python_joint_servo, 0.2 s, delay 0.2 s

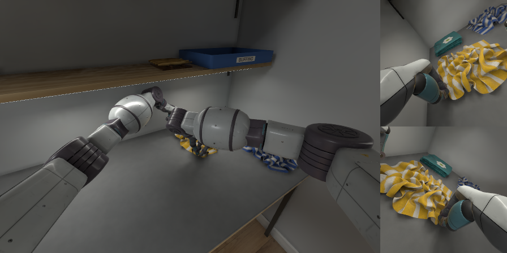R joints 114 14 -93 83 50 -104 118, 830 23 839, 1 -1 -100, 62 -78 1, 0, tips 20 49 153, 30 58 153, 4 59 154. L joints 101 20 -47 45 72 -68 -35, 1017 174 858, 0 -1 -100, -69 73 0, 0, tips 18 -51 153, 30 -58 153, 3 -60 154. Torso joints 372. Base. Head 6 32. Camera 244 9 1344, 85 9 -52, 10 -99 0
right.servo_j([1.983, 0.251, -1.615, 1.451, 0.872, -1.813, 2.065])
right.gripper.move(0.000)
right.move_thumb(0.020, 0.049, 0.153)
right.move_index(0.030, 0.058, 0.153)
right.move_middle(0.004, 0.059, 0.154)
left.servo_j([1.763, 0.354, -0.820, 0.784, 1.256, -1.183, -0.611])
left.gripper.move(0.000)
left.move_thumb(0.018, -0.051, 0.153)
left.move_index(0.030, -0.058, 0.153)
left.move_middle(0.003, -0.060, 0.154)
torso.move(0.372)
base.move(0.000, 0.000, 0.000)
head.move(0.100, 0.550)

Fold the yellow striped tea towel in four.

right.servo_j([2.007, 0.261, -1.620, 1.498, 0.884, -1.828, 2.058])
right.move_thumb(0.027, 0.087, 0.135)
right.move_index(0.028, 0.036, 0.142)
right.move_middle(0.007, 0.048, 0.148)
left.servo_j([1.762, 0.354, -0.820, 0.784, 1.256, -1.183, -0.611])
left.move_thumb(0.026, -0.089, 0.134)
left.move_index(0.028, -0.037, 0.142)
left.move_middle(0.007, -0.048, 0.147)
head.move(0.100, 0.552)
